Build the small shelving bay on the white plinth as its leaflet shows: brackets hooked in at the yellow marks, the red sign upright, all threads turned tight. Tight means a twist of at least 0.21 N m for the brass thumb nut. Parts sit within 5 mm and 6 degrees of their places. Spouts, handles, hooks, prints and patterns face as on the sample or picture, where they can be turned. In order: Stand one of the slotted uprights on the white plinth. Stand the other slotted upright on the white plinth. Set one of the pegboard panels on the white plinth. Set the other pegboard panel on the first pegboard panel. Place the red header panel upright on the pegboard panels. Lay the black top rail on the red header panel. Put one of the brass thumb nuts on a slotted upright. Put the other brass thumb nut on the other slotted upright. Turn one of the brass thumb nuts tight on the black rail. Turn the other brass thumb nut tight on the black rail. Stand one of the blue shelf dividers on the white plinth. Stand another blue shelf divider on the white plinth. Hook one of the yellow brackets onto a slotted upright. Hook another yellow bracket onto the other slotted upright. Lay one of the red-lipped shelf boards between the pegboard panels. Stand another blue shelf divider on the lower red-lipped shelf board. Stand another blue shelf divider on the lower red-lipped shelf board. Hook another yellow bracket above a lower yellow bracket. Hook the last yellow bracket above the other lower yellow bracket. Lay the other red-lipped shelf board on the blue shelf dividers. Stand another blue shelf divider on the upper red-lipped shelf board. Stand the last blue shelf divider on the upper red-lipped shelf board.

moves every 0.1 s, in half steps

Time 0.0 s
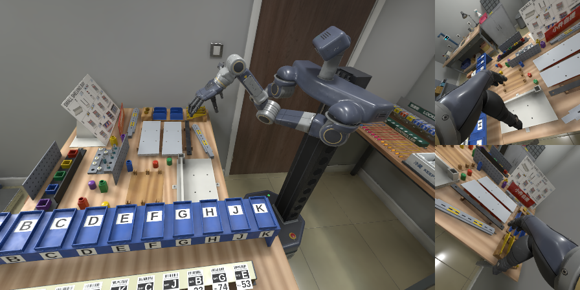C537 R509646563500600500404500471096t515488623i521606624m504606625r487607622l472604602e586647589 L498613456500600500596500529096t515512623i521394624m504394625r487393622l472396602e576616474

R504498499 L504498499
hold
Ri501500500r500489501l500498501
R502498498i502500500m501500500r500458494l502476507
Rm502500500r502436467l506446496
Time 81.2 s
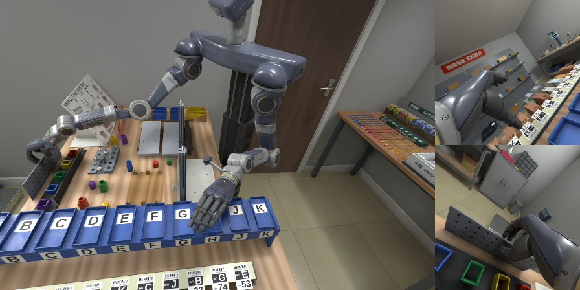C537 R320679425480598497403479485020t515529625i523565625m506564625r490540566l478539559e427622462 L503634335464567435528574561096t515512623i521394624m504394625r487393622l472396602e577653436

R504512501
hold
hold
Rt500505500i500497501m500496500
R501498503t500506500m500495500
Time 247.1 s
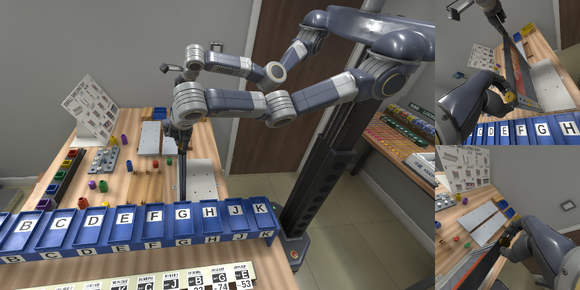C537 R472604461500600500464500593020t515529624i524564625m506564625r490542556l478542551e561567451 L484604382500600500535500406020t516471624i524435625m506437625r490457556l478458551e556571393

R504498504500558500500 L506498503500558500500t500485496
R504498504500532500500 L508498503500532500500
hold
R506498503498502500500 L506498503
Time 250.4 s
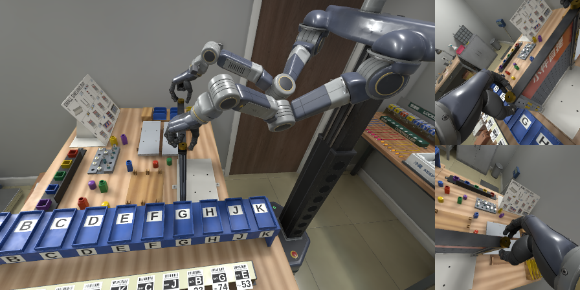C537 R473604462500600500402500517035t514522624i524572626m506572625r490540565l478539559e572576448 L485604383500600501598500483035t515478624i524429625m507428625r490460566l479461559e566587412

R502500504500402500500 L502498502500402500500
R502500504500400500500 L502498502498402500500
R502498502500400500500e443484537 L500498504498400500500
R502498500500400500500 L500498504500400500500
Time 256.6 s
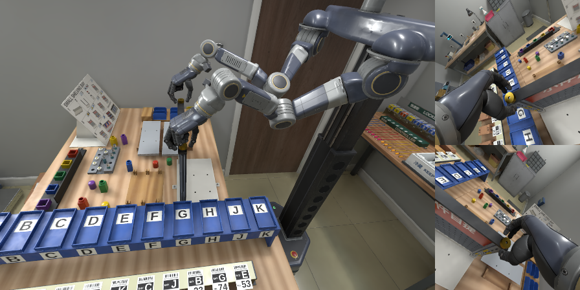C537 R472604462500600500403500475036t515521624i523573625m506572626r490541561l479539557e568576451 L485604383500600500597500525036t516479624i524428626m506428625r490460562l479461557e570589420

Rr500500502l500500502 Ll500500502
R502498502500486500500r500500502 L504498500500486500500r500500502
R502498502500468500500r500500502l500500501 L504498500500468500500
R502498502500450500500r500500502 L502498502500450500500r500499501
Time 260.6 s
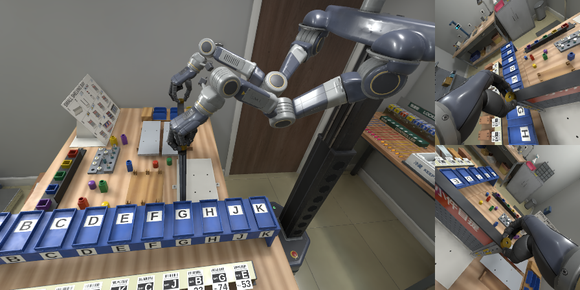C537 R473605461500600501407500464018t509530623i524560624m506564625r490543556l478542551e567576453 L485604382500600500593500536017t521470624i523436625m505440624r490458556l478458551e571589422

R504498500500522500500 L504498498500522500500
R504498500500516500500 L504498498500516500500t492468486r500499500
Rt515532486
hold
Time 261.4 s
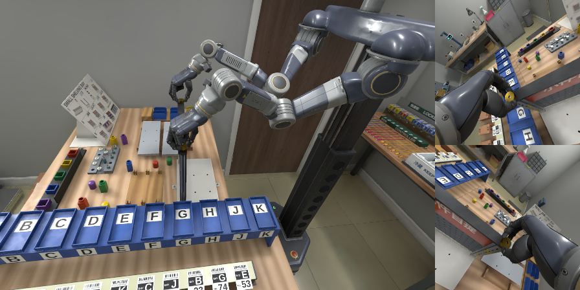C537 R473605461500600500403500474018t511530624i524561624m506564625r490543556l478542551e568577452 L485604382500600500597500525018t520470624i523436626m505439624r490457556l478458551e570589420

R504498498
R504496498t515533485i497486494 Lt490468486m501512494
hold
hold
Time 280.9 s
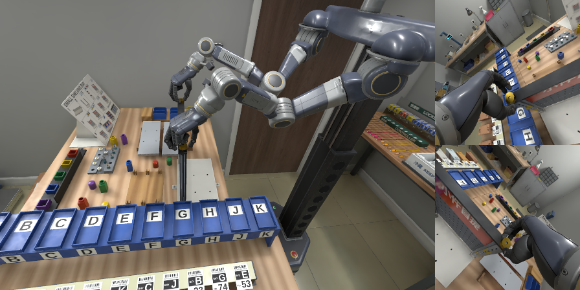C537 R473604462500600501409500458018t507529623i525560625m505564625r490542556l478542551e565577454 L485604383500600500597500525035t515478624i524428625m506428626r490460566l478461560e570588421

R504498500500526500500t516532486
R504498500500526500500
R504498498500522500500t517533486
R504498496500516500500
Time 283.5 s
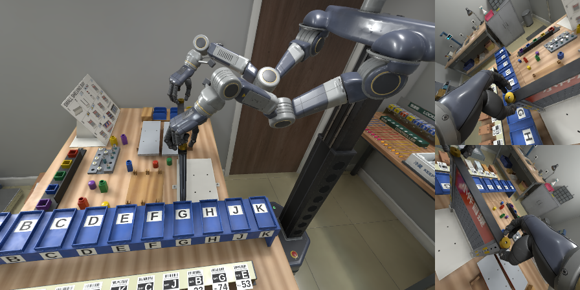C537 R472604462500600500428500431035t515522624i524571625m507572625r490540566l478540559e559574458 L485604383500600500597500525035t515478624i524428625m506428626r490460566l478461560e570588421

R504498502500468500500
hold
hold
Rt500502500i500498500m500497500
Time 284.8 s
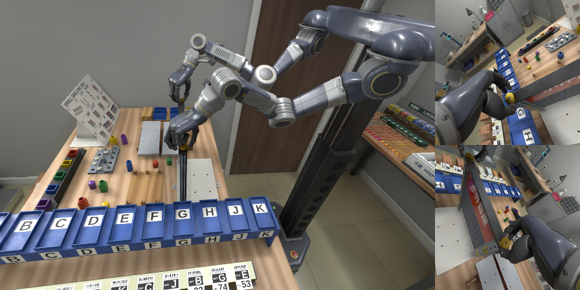C537 R472604462500600501435501424023t515527624i524564625m506564625r490540566l479539560e557573460 L485604383500600500597500525035t515478624i524428625m506428626r490460566l478461560e570588421

Rl501500497
Rt502523492i498489496m500488495r500500497
Rr500500497l501501497
Rr500500497
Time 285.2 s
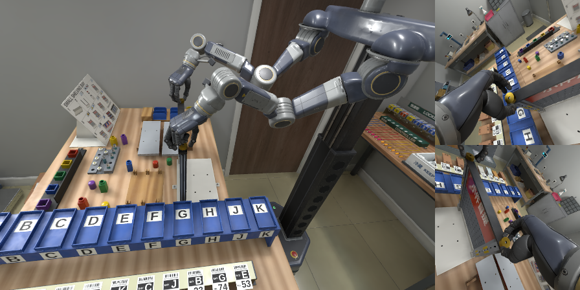C537 R472604462500600501435500424019t515529624i524563625m506563625r490540562l479539555e557573460 L485604383500600500597500525035t515478624i524428625m506428626r490460566l478461560e570588421

Rr500500497
R502498500500506500500r500500497l500500498
R504498500500512500500
R504498500500518502500r500501498l500500498
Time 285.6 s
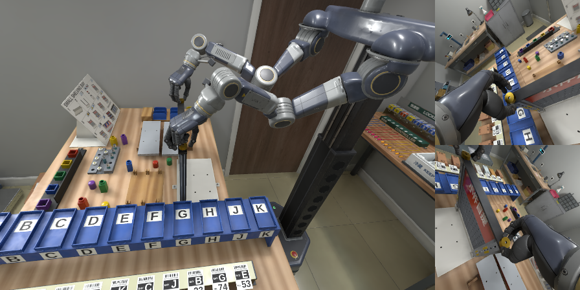C537 R472604462500600500430500428019t514529624i524563625m506564625r491540559l479540553e557574459 L485604383500600500597500525035t515478624i524428625m506428626r490460566l478461560e570588421

R504498500500524502500t504526491i498488496m499486494l500501498e515502485
R504498500500526500500t505529489i498486495m499484493r499501499
R504498500500526500500t507532487i498485495m499482492r499501499
R502498500500526500500l500501499
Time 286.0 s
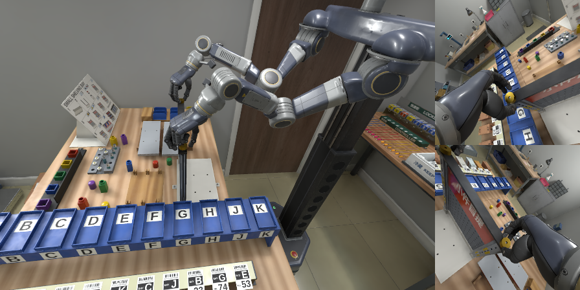C537 R473604462500600500418500443019t510529624i525562625m507564625r490541557l479541551e561575456 L485604383500600500597500525035t515478624i524428625m506428626r490460566l478461560e570588421

R502498500500528500500m499481491r500501499
R504498500500528500500t511532486r500501499
R504498500500526500500
R504498500500526500500t515533486i497488495r500501499
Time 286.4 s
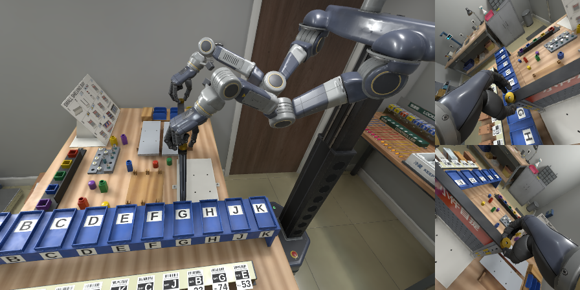C537 R473604461500600500409500460018t507530623i525560624m508565626r490542556l478542551e565576454 L485604383500600500597500525035t515478624i524428625m506428626r490460566l478461560e570588421

R504498500500528500500
R504498502500524500500t517532486m497479490e511498489
R502498504502518500500
R502498504502512500500
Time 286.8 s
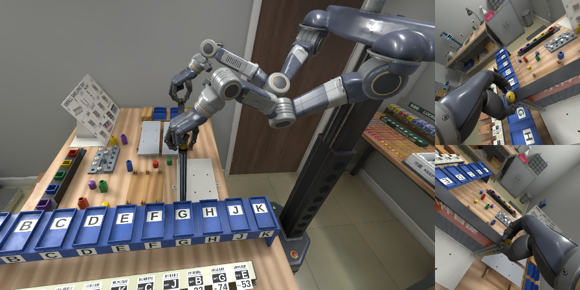C537 R473604461500600501404500474000t525544619i523554622m505561624r490543556l478542551e568577451 L485604382500600500597500525035t515478624i524428625m506428626r490460566l478461560e570588421

Rt500525489m499475488
R505498509500502500500t495515493i498490497m500484493
hold
R506496505500500500500t494516492i498488496m498485493
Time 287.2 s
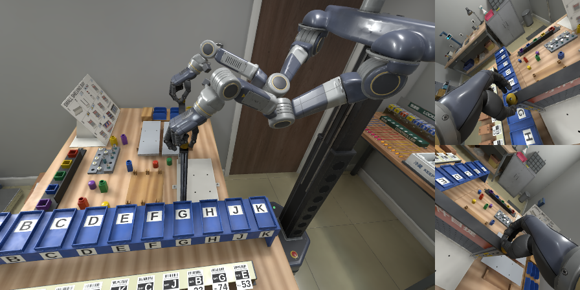C537 R472604460499600500403499475000t524547619i523556623m505558624r490543556l478542551e569577451 L485604382500600500597500525037t515480624i524428625m506428626r490460566l478461560e570588421

Rt495517492i498487496m499484493 Lt500497500
Ri498487495
Rt496519491i497487495m500483492
Rt496519490i497486494
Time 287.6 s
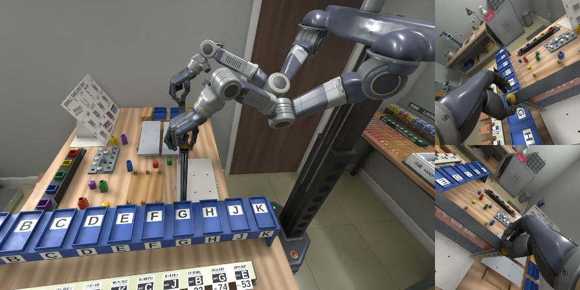C537 R472604460499600500403499475000t523548619i523556624m500555624r490543556l478542551e568577451 L485604382500600500597500525036t515479624i524428625m506428626r490460566l478461560e570588421

Ri497485494 Lt500497500
Rt497518490
Rt497517490 Lt501496500
Rt497515491i497485494 Lt501501500i500496501m500495500
Rt495503497i498495498m505493496r500499502l500499501 Lt501506500i500492501m500491500
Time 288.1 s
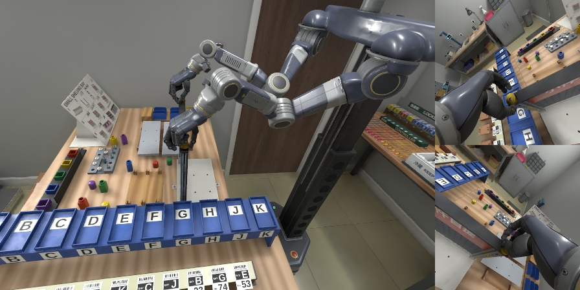C537 R471604460499600500403499475000t523549619i524557625m501554624r490543556l478542551e568577451 L485604382500600500597500525039t515480625i524426625m506426626r490460566l478461560e570588421

Rt493479504i500512501m505511500r500498506l501499503 Lt501508500i500493500
Rt492464505i502521502m504524501r500497507l501498507
Rt491459505i502523501m501525501r500499507l500499505
Rt490459504i500516500m501517501l500499503 Lt500501500
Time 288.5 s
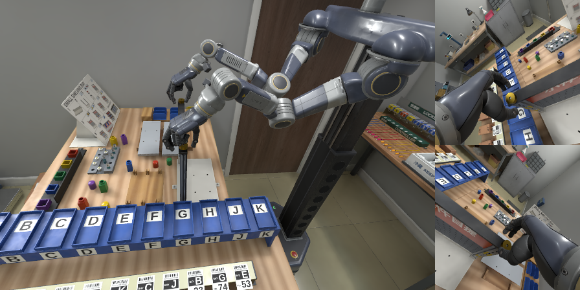C537 R473604461499600501403500476046t516517624i526578627m506578625r490540564l479539557e569577451 L485604382500600500597500525052t515487625i524420625m506419626r490460566l478461560e570588421

Ri498507499r500501503l500500502
Rt499497500m500501500r500500502
Rt501506501i499500500l500500502
Rt502508501i500499500
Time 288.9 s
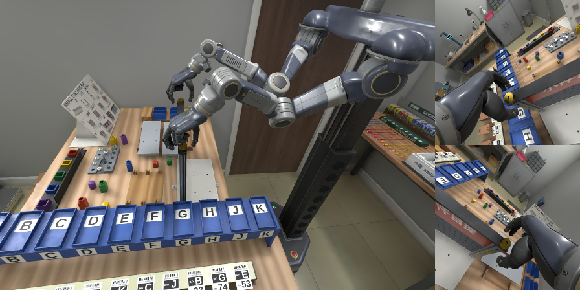C537 R472604461500600500403500475058t514509624i524582626m506581625r490540566l478539559e568577451 L485604383500600500597500525052t515487625i524420625m506419626r490460566l478461560e570588421

hold
Rt501504500i500499499
Rt500502500
hold
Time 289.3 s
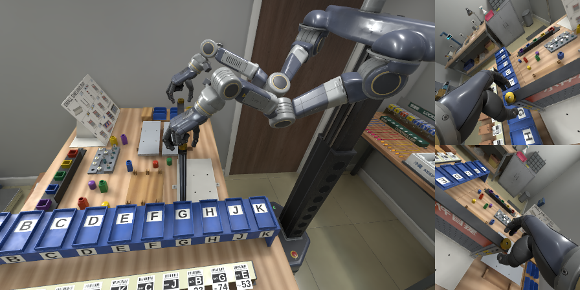C537 R472604461500600501403500475053t515513624i524581625m506581625r490540566l478539559e568577451 L485604383500600500597500525052t515487625i524420625m506419626r490460566l478461560e570588421

hold
hold
hold
hold
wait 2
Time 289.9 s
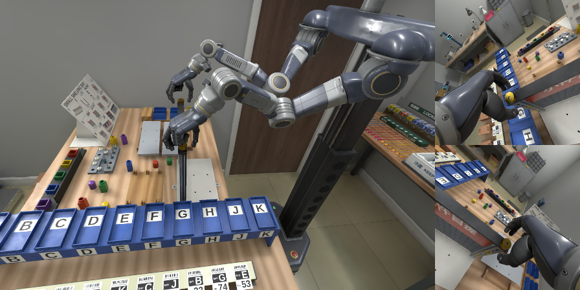C537 R472604461500600501403500475053t515513624i524581625m506581625r490540566l478539559e568577451 L485604383500600500597500525052t515487625i524420625m506419626r490460566l478461560e570588421

hold
L504498500
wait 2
R504494502 L502492502
R506486505 L502484502
R506474505 L504474500
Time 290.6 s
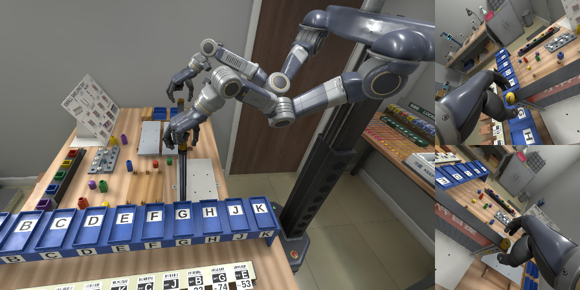C537 R473603461500600500403500475053t515513624i524581625m506581625r490540566l478539559e568576451 L485603383500600500597500525052t515487625i524420625m506419626r490460566l478461560e570588421

R504466504 L504466500
R504468502 L502466500
R502472500 L502472500
R502482500 L502482500
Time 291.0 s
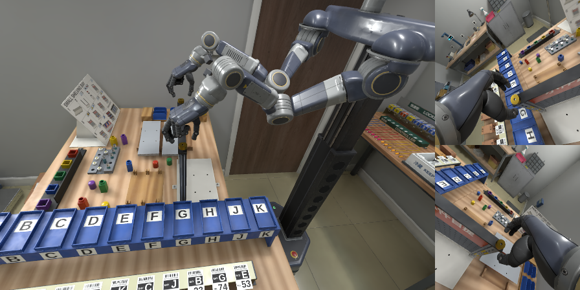C537 R473596462499600500403500475053t515513624i524581625m506581625r490540566l478539559e567573451 L485596383500600500597500525052t515487625i524420625m506419626r490460566l478461560e567585421

hold
hold
hold
R496500518500502502500 L499496490500504500500t500491500i500508500m500509500
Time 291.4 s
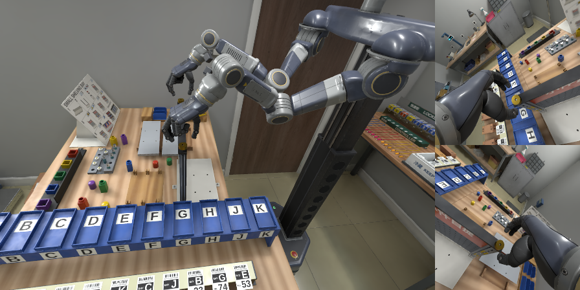C537 R473596462499600501403500475053t515513624i524581625m506581625r490540566l478539559e566573451 L485596382500600500597500524052t515487625i524420625m506419626r490460566l478461560e567584421

R487498539501502506500 L494494475498508500500t500488500i500512500m500513500
R476498564503500512500 L486492457498514502500t500488499i500512500m500513499
R473500578505500516500e478508526 L479490446496518502500t500489499i500510500m500506499
R480504585506502521500e488518523 L471490441494524501500t500496500i500505500m500505500
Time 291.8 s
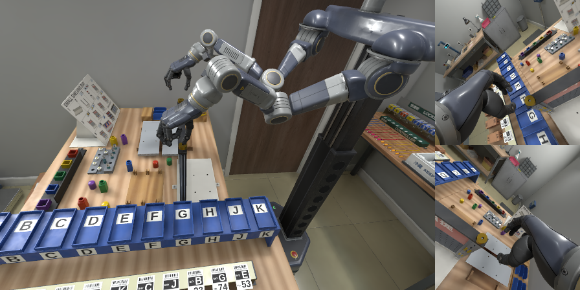C537 R467596476490599503403491476053t515513624i524581625m506581625r490540566l478539559e563575455 L481594372500600498599500513024t515473624i524434625m506433625r490460566l478461560e563581414

R497506576508500525500e506534519 L467490447494532501500t500498500i500504500m500504500
R526508548510500527500e536550505 L466494471494534499500t500498500
R551508517510502527500 L468496501494534499500t500494499i499504499m500502499r500500499l501500499
R573508488510502527500 L471500536494536501500t500498500i499500500m500501500r500499500l501500500
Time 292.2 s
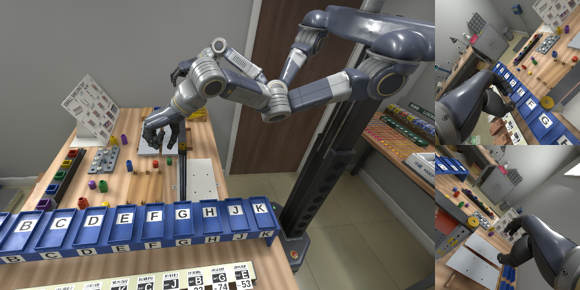C537 R472598485470595510407473476053t515513624i524581625m506581625r490540566l478539559e571585456 L472593368500600493599500487017t516469624i523438625m506437625r490460566l479461559e557573405

R587506470510502527500 L472502564494536501500t500496499i499502499m500503499l500500499
R586508459508500523500e624566509 L477504582494530501500t500502500i500498500m500499500r500500501l500500501
R576508461506500519500e611550518 L480504587494524501500t499501501m500499501
R557504471505500512500 L486504571496518502500i501498501
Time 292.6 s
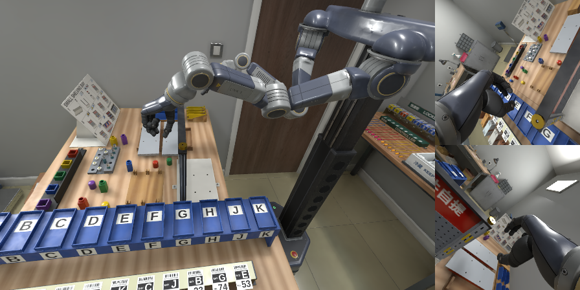C537 R489598476454588516413459474053t515513624i524581625m506581625r490540566l478539559e597600458 L467594385497599489594499466018t515470624i523437625m506437625r490460566l479461560e557571408

R536502481503500508500 L492504549498512500500
R517502489 L496502524l500500499
hold
hold
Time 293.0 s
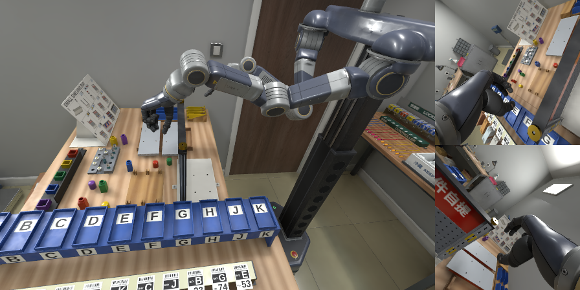C537 R492599474452586516414457473053t515513624i524581625m506581625r490540566l478539559e604603461 L466595389497599489593498463018t515470625i524436625m506436626r490460566l479461559e557571410

hold
hold
hold
B501498500
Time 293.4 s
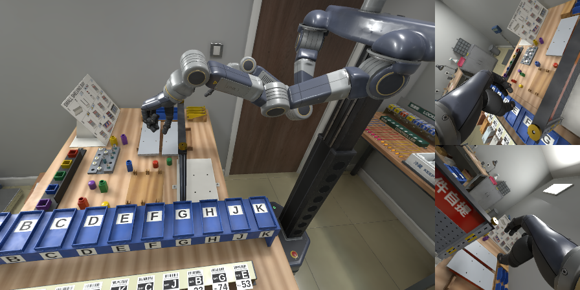C537 R492599474452586517414457473053t515513624i524581625m506581625r490540566l478539559e604603461 L466595389497599489593499463018t515470625i524436625m506436626r490460566l479461559e557571410

B505492497
B510484494
B515476490
B519468487
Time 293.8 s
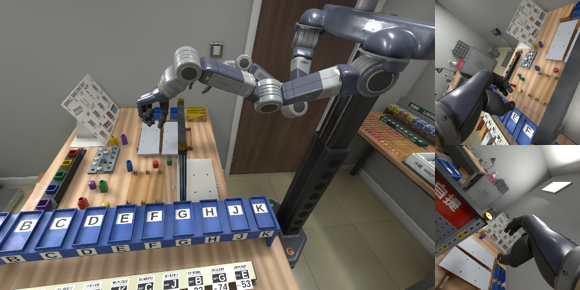C537 R487598484453586518413457475053t515513624i524581625m506581625r490540566l478539559e599603467 L459595399497599489592499461018t515470625i524436625m506436626r490460566l479461559e551571416

B523460484
B526454482
B529449480
B531445479
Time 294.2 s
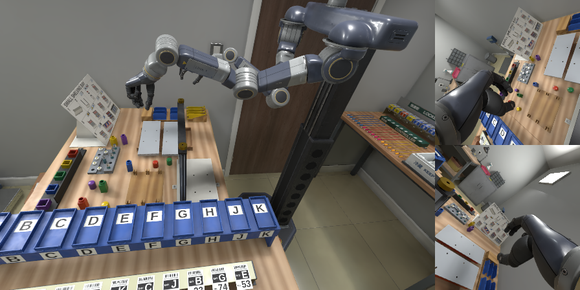C537 R473599512454586520412458480053t515513624i524581625m506581625r490540566l478539559e586603487 L441595429496599489590499455018t515470625i524436625m506436626r490460566l479461559e535571439

B533443478
B534442477
B534441476
B533442477
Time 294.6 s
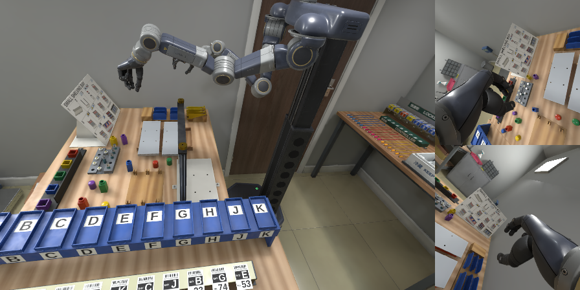C537 R459599547456586523410458487053t515513624i524581625m506581625r490540566l478539559e570603513 L421595466496599489586498449018t515470625i524436625m506436626r490460566l479461559e516571469

B531445478
B529449480
B526454482
B523460484
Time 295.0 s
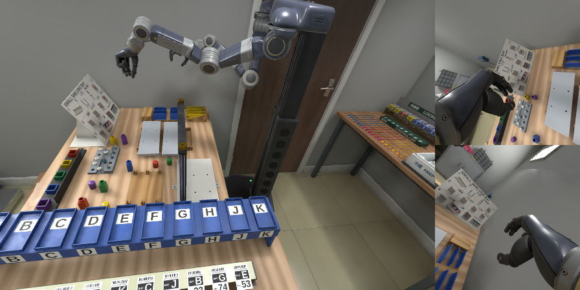C537 R450599578457587526410458492053t515513624i524581625m506581625r490540566l478539559e558603538 L407595500495599489583498444018t515470625i524436625m506436626r490460566l479461559e501571497

B520467486
B516474490
B511482493
B505490496
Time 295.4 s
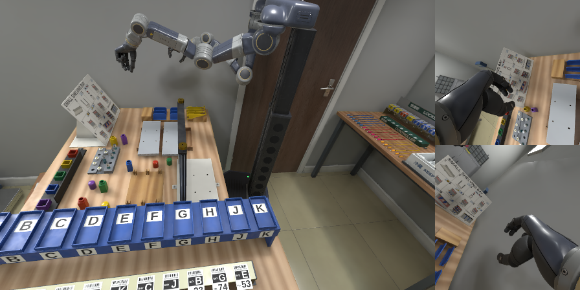C537 R446599592458587527410458495053t515513624i524581625m506581625r490540566l478539559e552603551 L400595515495599489581498442018t515470625i524436625m506436626r490460566l479461559e494571513

hold
hold
hold
hold
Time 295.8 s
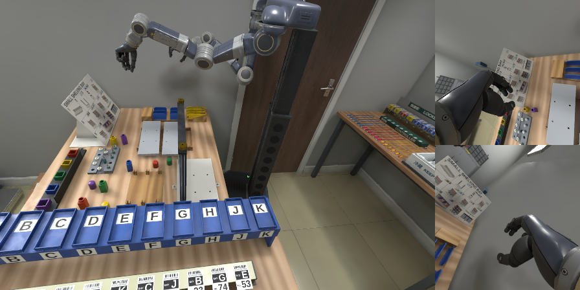C537 R447598591458586527410457494053t515513624i524581625m506581625r490540566l478539559e552603552 L401595514494599490581499442018t515470625i524436625m506436626r490460566l479461559e494571514

hold
hold
hold
hold
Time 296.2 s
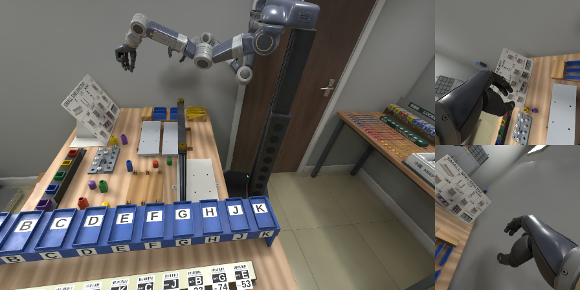C537 R446599592458587527410458495053t515513624i524581625m506581625r490540566l478539559e552603552 L400595515495599490581498442018t515470625i524436625m506436626r490460566l479461559e494571513

hold
hold
R502502500 L502502500
R500512502e496510499 L502510502e497508496
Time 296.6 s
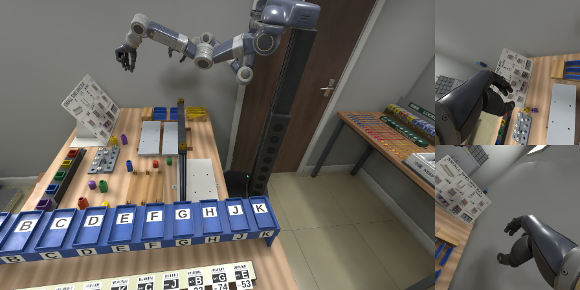C537 R446599592458586527410457495053t515513624i524581625m506581625r490540566l478539559e552603552 L401595515494599490581499442018t515470625i524436625m506436626r490460566l479461559e494571514

R502524502e496524499 L502522502e498522498
R502534502e496536499 L502534500e498534498
R502542500e498542500 L502542500e498540498
R502552500e503546506 L504552499e500546498
